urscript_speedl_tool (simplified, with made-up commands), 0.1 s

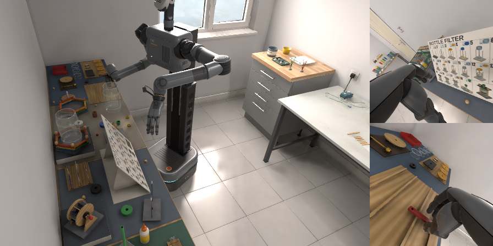R -562 1104 1911, -1 100 1, -41 -1 91, 20, tips 16 29 124, 25 65 125, 6 65 125, -13 40 66. L -120 871 1113, 1 100 0, 16 0 99, 96, tips 17 13 122, 29 -106 123, 6 -107 125, -18 -107 121. Base. Camera 1143, 3 61 80, 100 -6 0

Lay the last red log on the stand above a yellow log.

right: speedl(in_tool([0.003, 0.002, 0.024, -0.01, -0.04, 0.04]), a=5)
right: rq_move(202)
right: set_thumb([0.000, 0.000, 0.000])
right: set_index([0.000, 0.000, 0.000])
right: set_middle([0.000, 0.000, 0.000])
right: set_ring([0.000, 0.000, 0.000])
left: speedl(in_tool([0.000, 0.000, 0.000, 0.00, 0.00, 0.00]), a=5)
left: rq_move(0)
left: set_thumb([0.000, 0.000, 0.000])
left: set_index([0.000, 0.000, 0.000])
left: set_middle([0.000, 0.000, 0.000])
left: set_ring([0.000, 0.000, 0.000])
set_base([0.000, 0.000, 0.00])
